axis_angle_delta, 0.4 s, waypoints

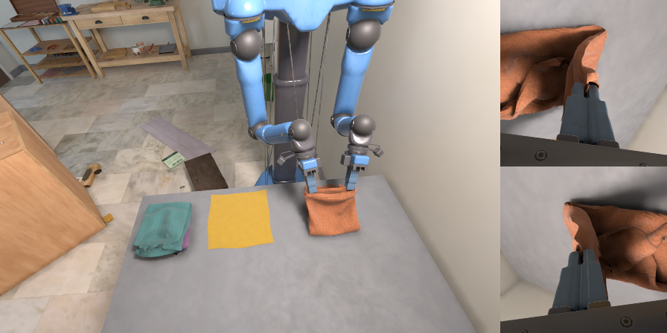R 487 -21 945, 52 17 -84, -85 0 -53, 3. L 487 118 944, 52 -17 -84, 85 -1 52, 3. Base. Camera 991 -236 1643, -68 -1 -73, 6 100 -6

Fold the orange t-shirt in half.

right position: 0.1 0.0 -0.2; gripper: 0.1
left position: 0.1 0.0 -0.2; gripper: 0.0
base: 0.0 0.0 0.0
